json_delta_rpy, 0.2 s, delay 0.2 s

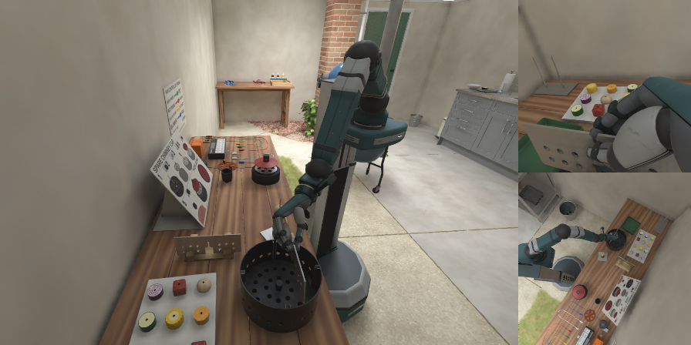R 374 -635 1043, 73 -31 -61, -40 -92 -1, 0, tips 15 39 124, 24 53 125, 6 52 125. Base. Camera 699 -927 1488, -75 44 -48, 50 87 2

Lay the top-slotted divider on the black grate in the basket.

{"arm": {"position": {"x": -5.5, "y": -4.3, "z": -5.1}, "rotation": {"roll": -1.1, "pitch": 0.5, "yaw": -0.1}}}
